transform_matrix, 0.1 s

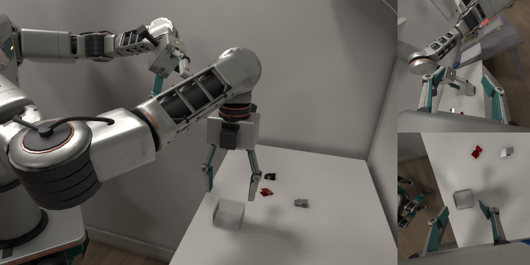R 564 -524 97, 0 0 -100, 71 -71 0, 87. L 493 -356 290, -27 -88 -38, -46 47 -76, 103. Camera 264 -975 485, 40 82 -42, 90 -44 0
right matrix: 0.708 0.706 -0.002 0.564 0.706 -0.708 -0.002 -0.524 -0.003 0.000 -1.000 0.097; gripper: 0.087
left matrix: -0.847 -0.459 -0.269 0.493 0.027 0.468 -0.883 -0.356 0.531 -0.755 -0.384 0.290; gripper: 0.103

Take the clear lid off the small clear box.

right matrix: 0.708 0.706 -0.002 0.566 0.706 -0.708 -0.002 -0.524 -0.003 0.000 -1.000 0.089
left matrix: -0.771 -0.608 -0.189 0.516 -0.020 0.320 -0.947 -0.371 0.636 -0.727 -0.259 0.281; gripper: 0.098
